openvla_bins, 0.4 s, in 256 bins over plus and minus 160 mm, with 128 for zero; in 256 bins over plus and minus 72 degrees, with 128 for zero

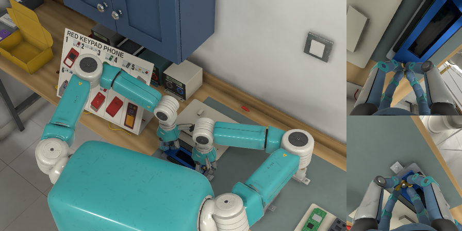R 110 184 1614, 5 62 78, -83 -41 38, 19, tips 0 -16 123, 16 0 123, 0 16 123, -16 0 124. L -12 111 1679, 5 62 78, 68 55 -48, 10, tips 0 12 121, 12 0 121, 0 -11 120, -12 0 121. Base. Camera 1426, -4 -63 -78

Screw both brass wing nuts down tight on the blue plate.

128 128 128 132 179 192 39 128 128 128 128 128 128 128 128 128 128 128 128 128 128 128 131 179 191 37 128 131 129 132 128 131 128 126 130 124 128 130 128 128 128
